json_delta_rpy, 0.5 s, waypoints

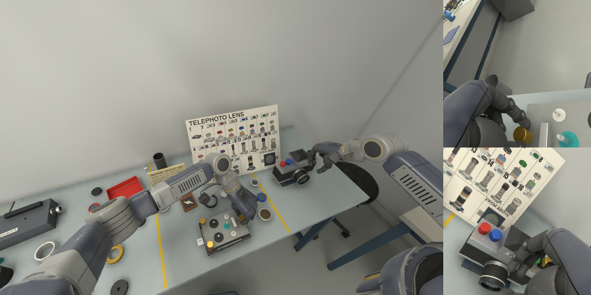R 484 -398 191, 0 0 -100, 99 17 0, 21, tips 14 29 124, 23 64 125, 7 65 125, -10 40 66, -21 39 60. L 375 -111 76, 0 0 -100, 68 74 0, 4, tips 6 -32 126, 25 -56 127, 6 -45 71, -10 -42 63, -21 -40 57. Base. Camera 114 -11 702, 70 -8 -71, -11 -99 0

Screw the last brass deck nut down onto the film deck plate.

{"right": {"position": {"x": 0.1, "y": -0.5, "z": -0.2}, "thumb": {"thumb_x": 0.1, "thumb_y": 0.1, "thumb_z": 0.0}, "index": {"index_x": 0.0, "index_y": 0.4, "index_z": 0.6}, "middle": {"middle_x": 0.0, "middle_y": -0.2, "middle_z": -0.1}, "ring": {"ring_x": -0.1, "ring_y": 0.4, "ring_z": -0.5}, "little": {"little_x": -0.2, "little_y": 0.8, "little_z": -0.6}}, "left": {"position": {"x": -0.4, "y": -1.0, "z": -0.4}, "rotation": {"roll": 0.0, "pitch": 0.0, "yaw": -0.1}, "grip": 0.10, "thumb": {"thumb_x": -0.9, "thumb_y": 4.6, "thumb_z": -0.6}, "index": {"index_x": -0.3, "index_y": -6.4, "index_z": -0.7}, "middle": {"middle_x": -0.1, "middle_y": 0.0, "middle_z": -0.8}, "ring": {"ring_x": 0.0, "ring_y": 0.0, "ring_z": -0.1}, "little": {"little_x": -0.1, "little_y": 0.0, "little_z": -0.3}}}
